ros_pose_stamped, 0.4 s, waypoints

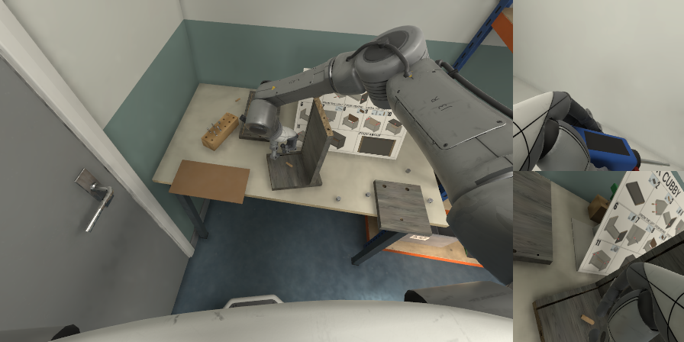R 643 -142 895, -19 -1 -98, 57 -81 -11, 8, tips 17 33 122, 18 68 124, 7 47 80, -11 44 71. L 726 -33 1750, 62 51 -59, -74 15 -65, 35, tips 14 -24 133, 23 -75 136, 6 -75 136, -12 -67 132. Base. Head -5 56. Camera 129 -7 1570, 55 -5 -83, -9 -100 0
right_pose: {position: {x: 0.6427, y: -0.1420, z: 0.8947}, orientation: {x: -0.948, y: -0.304, z: 0.093, w: 0.027}}
right_gripper: {position: 0.0082}
right_thumb: {thumb_x: 0.0168, thumb_y: 0.0331, thumb_z: 0.1219}
right_index: {index_x: 0.0183, index_y: 0.0682, index_z: 0.1238}
right_middle: {middle_x: 0.0072, middle_y: 0.0469, middle_z: 0.0803}
right_ring: {ring_x: -0.0108, ring_y: 0.0437, ring_z: 0.0713}
left_pose: {position: {x: 0.7261, y: -0.0330, z: 1.7496}, orientation: {x: -0.651, y: 0.610, z: -0.057, w: 0.449}}
left_gripper: {position: 0.0348}
left_thumb: {thumb_x: 0.0143, thumb_y: -0.0240, thumb_z: 0.1331}
left_index: {index_x: 0.0234, index_y: -0.0748, index_z: 0.1362}
left_middle: {middle_x: 0.0059, middle_y: -0.0752, middle_z: 0.1362}
left_ring: {ring_x: -0.0121, ring_y: -0.0672, ring_z: 0.1315}
base: {forward: 0.0000, left: 0.0000, turn_left: 0.000}
head: {pan: -0.089, tilt: 0.976}

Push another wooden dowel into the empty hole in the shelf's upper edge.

right_pose: {position: {x: 0.6572, y: -0.1587, z: 0.8669}, orientation: {x: -0.930, y: -0.361, z: 0.068, w: -0.024}}
right_gripper: {position: 0.0076}
right_thumb: {thumb_x: 0.0166, thumb_y: 0.0331, thumb_z: 0.1219}
right_index: {index_x: 0.0183, index_y: 0.0680, index_z: 0.1237}
right_middle: {middle_x: 0.0071, middle_y: 0.0463, middle_z: 0.0799}
right_ring: {ring_x: -0.0109, ring_y: 0.0439, ring_z: 0.0706}
left_pose: {position: {x: 0.7256, y: -0.0340, z: 1.7502}, orientation: {x: -0.651, y: 0.610, z: -0.058, w: 0.449}}
left_gripper: {position: 0.0207}
left_thumb: {thumb_x: 0.0283, thumb_y: -0.0830, thumb_z: 0.0981}
left_index: {index_x: 0.0217, index_y: -0.0388, index_z: 0.1203}
left_middle: {middle_x: 0.0055, middle_y: -0.0541, middle_z: 0.1282}
left_ring: {ring_x: -0.0116, ring_y: -0.0609, ring_z: 0.1295}
base: {forward: 0.0004, left: 0.0000, turn_left: 0.000}
